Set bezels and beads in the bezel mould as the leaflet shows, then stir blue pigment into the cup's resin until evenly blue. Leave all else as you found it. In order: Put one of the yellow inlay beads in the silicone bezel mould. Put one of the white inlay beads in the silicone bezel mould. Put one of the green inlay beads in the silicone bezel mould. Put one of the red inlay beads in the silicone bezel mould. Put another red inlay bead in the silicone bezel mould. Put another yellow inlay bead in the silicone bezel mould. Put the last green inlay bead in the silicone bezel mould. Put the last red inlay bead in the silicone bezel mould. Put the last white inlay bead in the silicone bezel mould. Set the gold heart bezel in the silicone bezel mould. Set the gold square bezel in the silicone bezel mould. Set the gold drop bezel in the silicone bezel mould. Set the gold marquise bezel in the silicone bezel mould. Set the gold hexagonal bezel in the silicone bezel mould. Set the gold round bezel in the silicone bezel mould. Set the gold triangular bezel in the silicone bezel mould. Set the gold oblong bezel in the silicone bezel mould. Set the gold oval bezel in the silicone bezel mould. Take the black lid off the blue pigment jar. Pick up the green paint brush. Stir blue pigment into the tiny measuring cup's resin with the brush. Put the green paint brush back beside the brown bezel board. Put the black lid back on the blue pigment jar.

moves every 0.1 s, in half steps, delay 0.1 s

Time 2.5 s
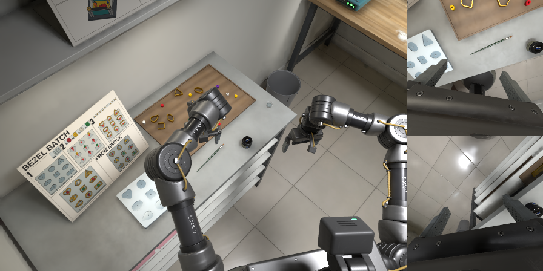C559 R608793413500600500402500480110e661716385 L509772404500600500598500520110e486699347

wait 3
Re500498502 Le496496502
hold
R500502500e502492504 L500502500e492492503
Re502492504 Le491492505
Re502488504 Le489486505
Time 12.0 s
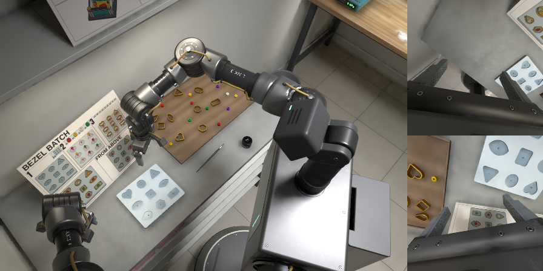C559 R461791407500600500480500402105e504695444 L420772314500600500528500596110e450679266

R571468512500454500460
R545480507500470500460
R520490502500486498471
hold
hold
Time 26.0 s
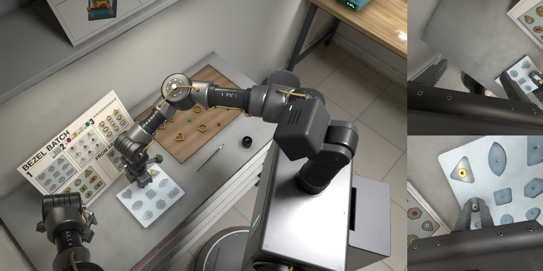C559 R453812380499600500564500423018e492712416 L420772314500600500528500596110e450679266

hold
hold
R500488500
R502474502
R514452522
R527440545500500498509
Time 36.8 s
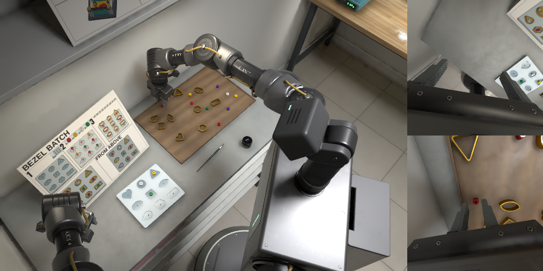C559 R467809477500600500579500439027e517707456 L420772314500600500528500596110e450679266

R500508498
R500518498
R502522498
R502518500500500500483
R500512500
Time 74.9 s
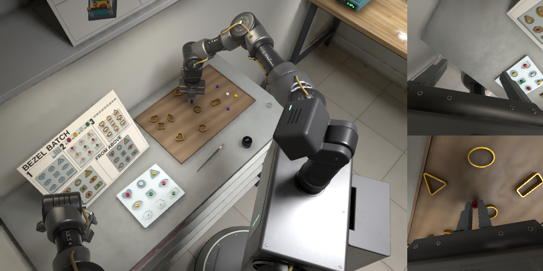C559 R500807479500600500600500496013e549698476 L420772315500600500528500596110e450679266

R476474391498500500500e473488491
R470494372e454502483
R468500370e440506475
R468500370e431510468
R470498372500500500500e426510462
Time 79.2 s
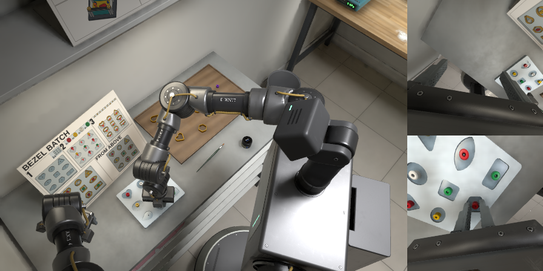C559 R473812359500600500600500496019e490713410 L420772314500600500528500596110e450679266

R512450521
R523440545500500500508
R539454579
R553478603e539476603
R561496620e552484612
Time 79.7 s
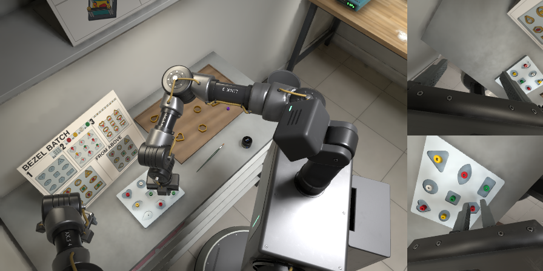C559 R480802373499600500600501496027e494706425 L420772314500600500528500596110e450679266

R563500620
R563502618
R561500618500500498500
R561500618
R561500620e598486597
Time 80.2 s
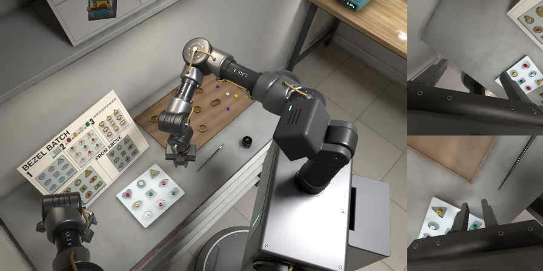C559 R494802402500600500600500497027e512704452 L420772314500600500528500596110e450679266

R561500620e605482590
R563500620e613480585
R561500618
R563500620
R561500618
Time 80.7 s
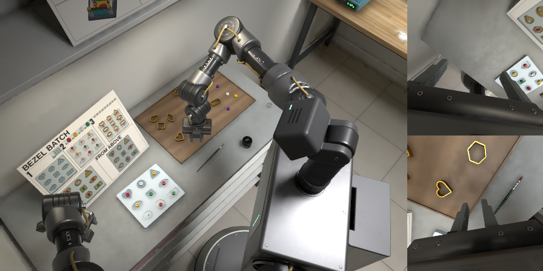C559 R509802431500600500600500497027e540700472 L420772314500600500528500596110e450679266

R561500620
R561500620
R561498620
R561498618e605482518
R561500620
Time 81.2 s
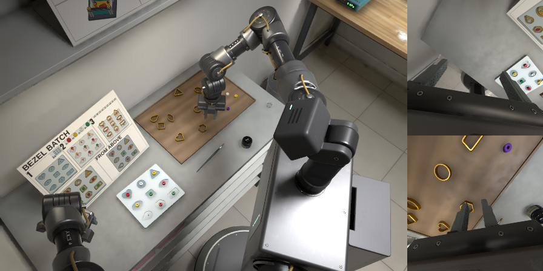C559 R524802460500600500600500497027e569697481 L420772315500600500528500596110e450679266

R561500620
R563500620
R561502620
R558508613
R545528587
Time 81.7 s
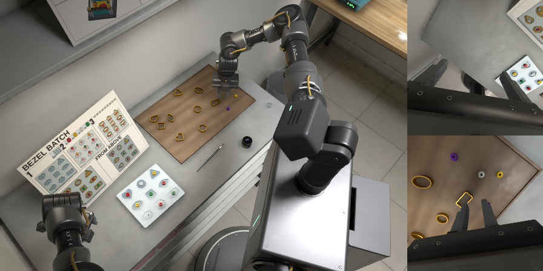C559 R538802489500600499600500497027e587696481 L420771315500600500528500596110e450679266

R532544560
R515538530
hold
R500502500
hold
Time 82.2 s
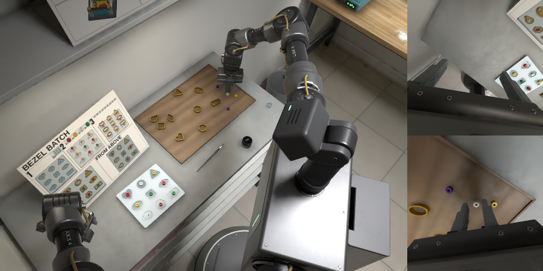C559 R542809497500600500600500497027e586698481 L420772315500600500528500596110e450679266

hold
hold
R501504494
R501506488
R501510488
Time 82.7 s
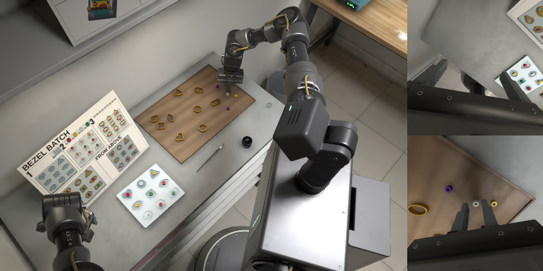C559 R543809496500600500600500496027e586698481 L420772315500600500528500596110e450679266

R501514494
R500518498
R500516500500500500484
R500512500
R500506500
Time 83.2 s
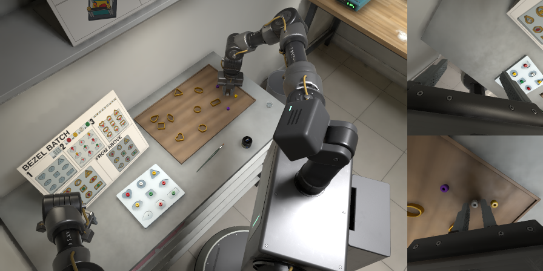C559 R542813495500600500600500497012e584699481 L420772315500600500528500596110e450679266

hold
R502502500500500500497
hold
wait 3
R502490500
R500476496
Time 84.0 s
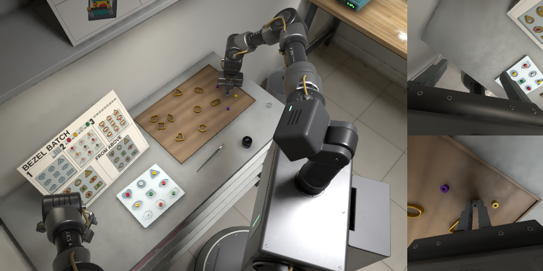C559 R543812495500600500600500497012e584699481 L420772314500600500528500596110e450679266

R490450481
R476434459
R460446427
R445472399
R435494384
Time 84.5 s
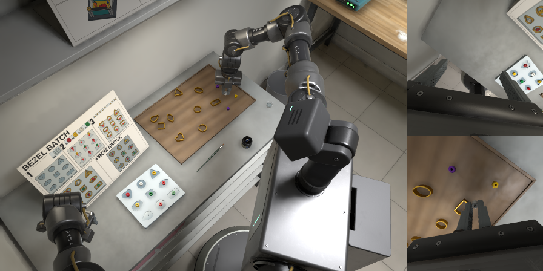C559 R536801483500600501600500496012e586697481 L421771314500600500528500596110e450679266

R433500382
R433500382e410504498
R435500380
R435498380
R435500380
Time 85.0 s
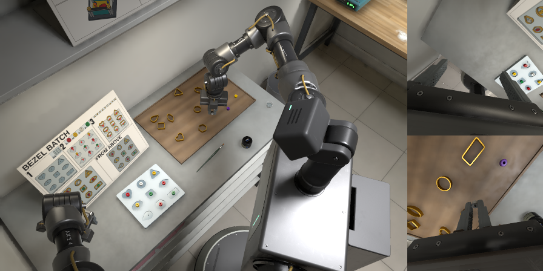C559 R520801454500600501600500496012e564699480 L420772315500600500528500596110e450679266

R435500382
R435500382e376516458
R433500382e373510450
R435500382e374508440
R435500382
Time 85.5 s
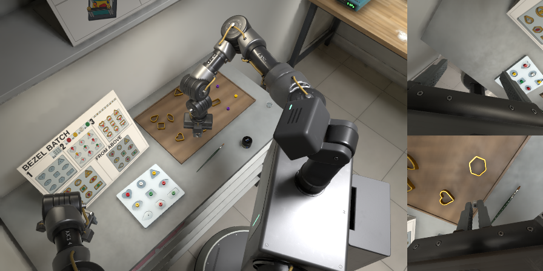C559 R504802425500600500600500497012e534702469 L420772315500600500528500596110e450679266

R435498382
R435498382
R435500384
R435500382
R435500382e413506394
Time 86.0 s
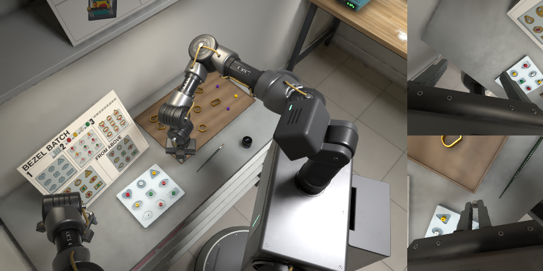C559 R488802397500600500600500496012e508706447 L420772315500600500528500596110e450679266

R435498382e422500391
R435498382
R435498382
R435500382
R435502382
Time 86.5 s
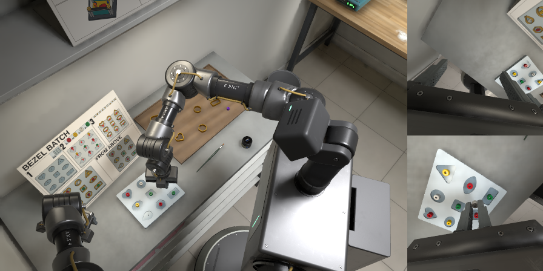C559 R473801368500600500600500496012e492707419 L420772314500600500528500596110e450679266

R438508388
R453530412
R468548442
R485542476
R495520493
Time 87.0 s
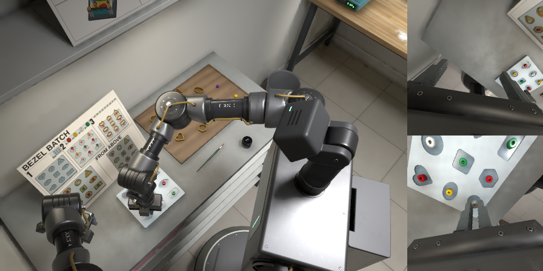C559 R462808349501600500600499497012e488713397 L420772314500600500528500596110e450679266

hold
hold
hold
R500502500
R500506500
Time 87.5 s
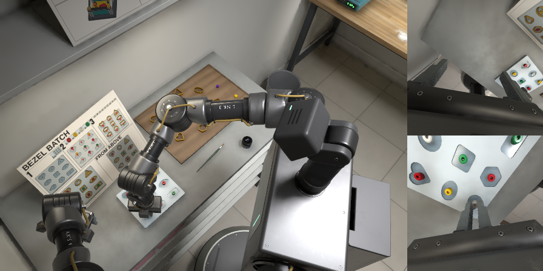C559 R462809349500600500600500497012e488713397 L420772314500600500528500596110e450679266

R502510500
R502512500
R500512500
R500512500
hold
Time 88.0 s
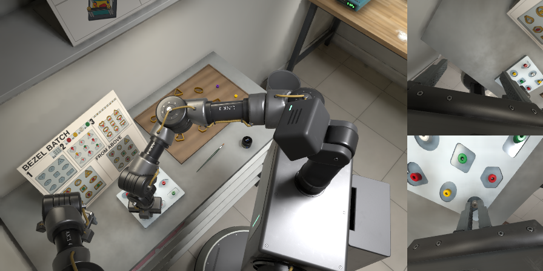C559 R462812349500600500600500497012e488715396 L420772314500600500528500596110e450679266

R500504500
hold
hold
R500500500
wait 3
R500500500500500500507
hold
hold
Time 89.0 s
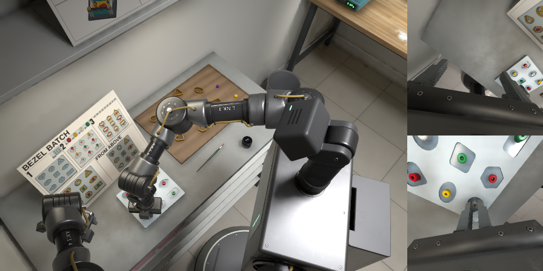C559 R462812349500600500600500497015e488715396 L420772314500600500528500596110e450679266

hold
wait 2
R502490500
R502476504
R507454525500498500500
R517442550500494500530
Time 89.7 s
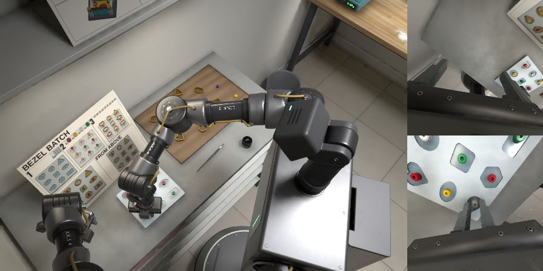C559 R462809349500600500600500497019e488713399 L420772314500600500528500596110e450679266

R526456587500490500500
R535480615500486500500
R540496629500484500500
R540500629498484500500e545482620
R542500631500486498500
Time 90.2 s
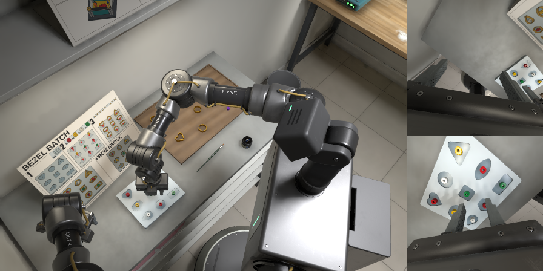C559 R469802373499600500600501507049e494707426 L420772315500600500528500596110e450679266

R540500629500486498500
R540500629500484500500
R542500629500484500500
R542500631500484500500
R540500631500486498500e581482586
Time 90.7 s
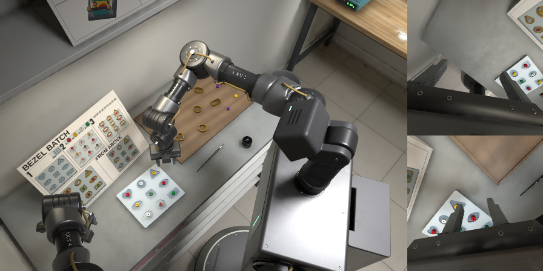C559 R479802404499600500598501520049e511704451 L420772314500600500528500596110e450679266

R540502627500486500500e580478575
R537508623500486500500
R532528596500488500500
R521546567502492500500
R510538533
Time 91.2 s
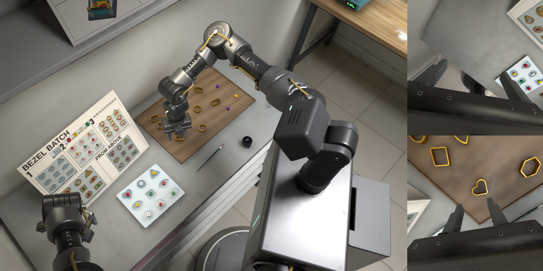C559 R487805432500600499595500530049e527703465 L420772314500600500528500596110e450679266

R503518512
R500502500500500500500
hold
hold
R500508496500498500500
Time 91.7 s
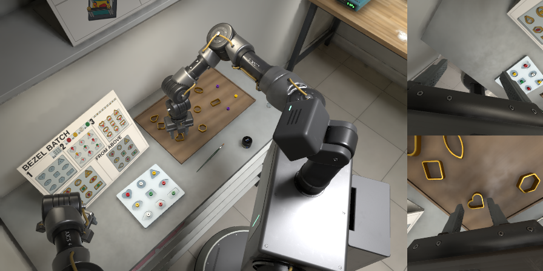C559 R488809435500600500595500532049e528704465 L420772314500600500528500596110e450679266

R501518494500496500500
R501522494500496500500
R500518498
hold
hold
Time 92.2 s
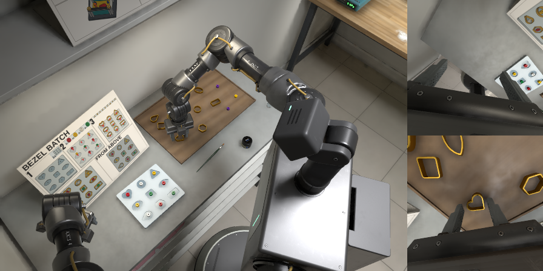C559 R488813434500600500594500533049e527707464 L420772314500600500528500596110e450679266

R500500500
R500500500500500500483
R500502500
hold
hold
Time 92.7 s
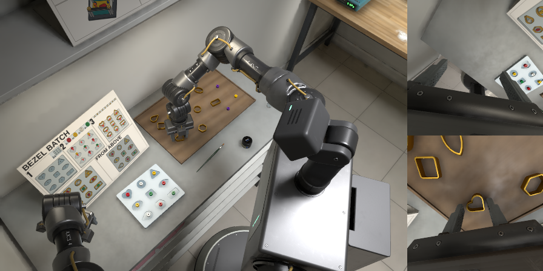C559 R488813434500600500594500533036e527707464 L420772314500600500528500596110e450679266

hold
hold
R500500500500500500494
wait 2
R500488498
R498472496
R484448480500502500500
R469434456500506500500
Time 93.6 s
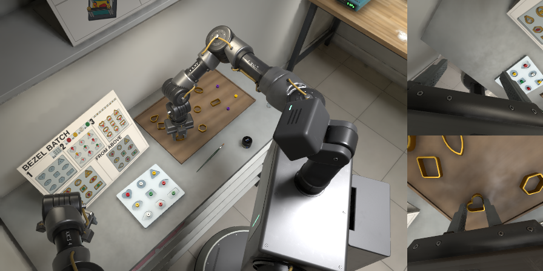C559 R488810434500600500594500533035e527704465 L420772315500600500528500596110e450679266

R444448425500510500500
R427476399500512498500e413492430
R414496386500514498500e398506406
R410500383500516500500e405510399
R412500386500516502500e413514394
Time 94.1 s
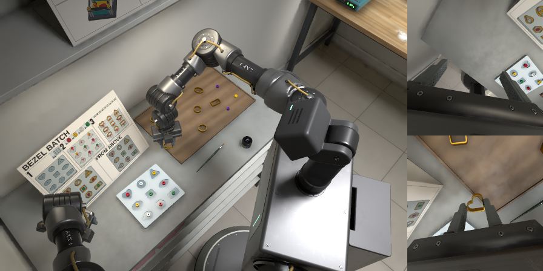C559 R473802413500600500597500525035e508702448 L420772314500600500528500596110e450679266

R416498384500516502500
R416498384500516500500
R414498384500516500500
R412500386500516502500
R418506390502514502500
